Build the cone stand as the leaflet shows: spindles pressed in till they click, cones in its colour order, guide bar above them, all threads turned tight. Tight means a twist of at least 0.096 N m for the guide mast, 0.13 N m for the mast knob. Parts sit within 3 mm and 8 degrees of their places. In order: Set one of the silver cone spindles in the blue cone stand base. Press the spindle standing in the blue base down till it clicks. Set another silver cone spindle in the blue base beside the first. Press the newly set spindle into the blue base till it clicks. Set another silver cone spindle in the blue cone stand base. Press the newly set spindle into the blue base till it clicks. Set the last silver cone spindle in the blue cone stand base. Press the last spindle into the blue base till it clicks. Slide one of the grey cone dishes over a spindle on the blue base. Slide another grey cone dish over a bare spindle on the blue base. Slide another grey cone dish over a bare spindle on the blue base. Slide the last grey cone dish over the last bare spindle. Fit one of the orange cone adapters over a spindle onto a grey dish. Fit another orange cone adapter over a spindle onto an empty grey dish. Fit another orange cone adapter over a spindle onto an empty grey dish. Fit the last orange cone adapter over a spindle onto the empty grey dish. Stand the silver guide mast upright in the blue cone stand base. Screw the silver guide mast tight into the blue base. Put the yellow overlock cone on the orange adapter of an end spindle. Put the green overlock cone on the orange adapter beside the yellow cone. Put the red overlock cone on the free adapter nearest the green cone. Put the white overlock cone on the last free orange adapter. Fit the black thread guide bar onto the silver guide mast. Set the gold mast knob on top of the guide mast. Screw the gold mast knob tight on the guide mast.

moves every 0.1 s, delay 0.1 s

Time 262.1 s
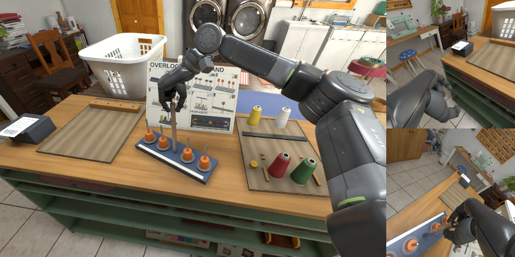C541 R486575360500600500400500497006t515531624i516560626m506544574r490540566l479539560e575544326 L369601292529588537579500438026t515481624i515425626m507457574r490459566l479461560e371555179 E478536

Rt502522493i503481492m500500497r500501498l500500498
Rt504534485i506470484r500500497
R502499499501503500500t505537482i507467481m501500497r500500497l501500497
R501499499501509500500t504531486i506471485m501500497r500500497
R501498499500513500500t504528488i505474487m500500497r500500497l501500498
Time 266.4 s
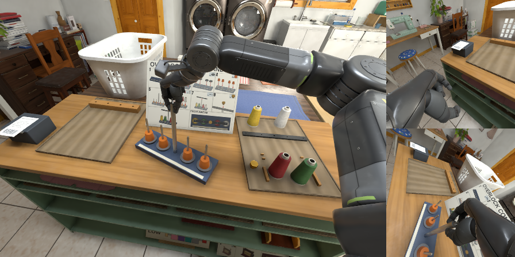C541 R485575360498600498432500573004t511534624i517558625m506549569r490543556l478542551e580536323 L369601292529588537579500438026t515481624i515425626m507457574r490459566l479461560e371555179 E478536

Rt500498500i499501500m500500499
Rt501498500i500501500
Rt501494500i500505500m500499501r500499501l500499501
Rt502495500i499506499m500498501r500499502l501498503
Rt502497501m500496504r500498506l501498505
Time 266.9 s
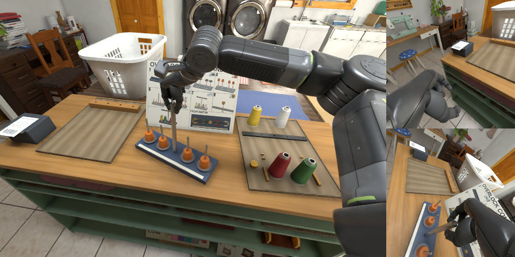C541 R486575360499600498432501573012t512529624i517564625m506548569r490542556l478541552e579536323 L369601292529588537579500438026t515481624i515425626m507457574r490459566l479461560e371555179 E478536

Rt502499501i498501500r500499504l500499504
Rm500495505
Rt501500500m500496504r500500502l500500502
Rt501500500m500497503
Rm500499502r500500502
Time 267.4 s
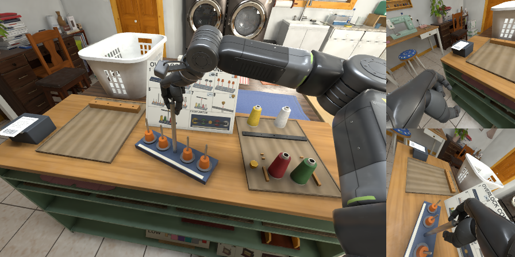C541 R486575360499600499432501573012t514527624i515566625m506542576r490541562l478539557e579536323 L369601292529588537579500438026t515481624i515425626m507457574r490459566l479461560e371555179 E478536

Rm500500501r500500502l500500502
R501497499t500497500i500503500
R501485499t500492500i500508500m500501500r500500502
R504474500499501501500t500488500i500512500m500501499l501500501
R517474508499504501500i500510500e509491494
R533483517499508501500r500499501e519496491
